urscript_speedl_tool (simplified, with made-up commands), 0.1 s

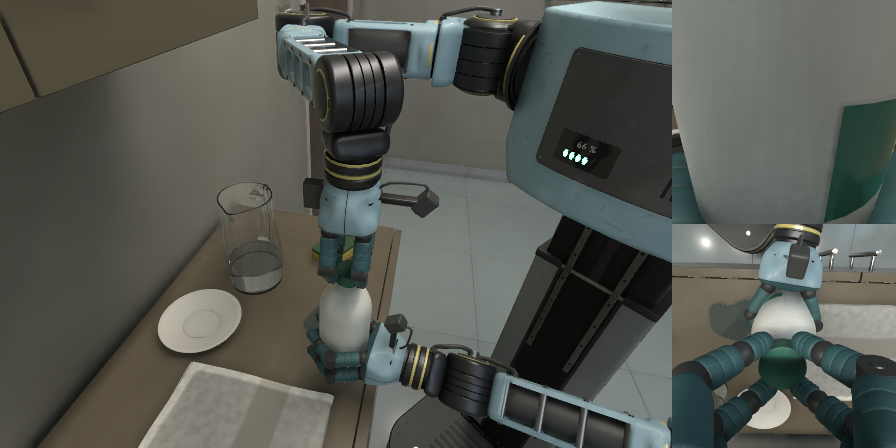R 20 326 342, 0 100 0, -20 0 -98, 11, tips 19 -15 130, 19 13 130, -19 12 130, -19 -13 130. L -20 474 357, -93 -1 36, 36 0 93, 17, tips 19 17 127, 19 -17 128, -19 -18 127, -19 16 127. Camera 582, 1 60 80, 100 -1 0

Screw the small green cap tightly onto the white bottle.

right: speedl(in_tool([-0.001, -0.002, 0.013, 0.00, 0.00, 0.00]), a=5)
right: rq_move(255)
right: set_thumb([0.000, 0.000, 0.000])
right: set_index([0.000, 0.000, 0.000])
right: set_middle([0.000, 0.000, 0.000])
right: set_ring([0.000, 0.000, 0.000])
left: speedl(in_tool([0.000, 0.000, 0.000, 0.00, 0.00, 0.00]), a=5)
left: rq_move(249)
left: set_thumb([0.000, 0.000, 0.000])
left: set_index([0.000, 0.000, 0.000])
left: set_middle([0.000, 0.000, 0.000])
left: set_ring([0.000, 0.000, 0.000])
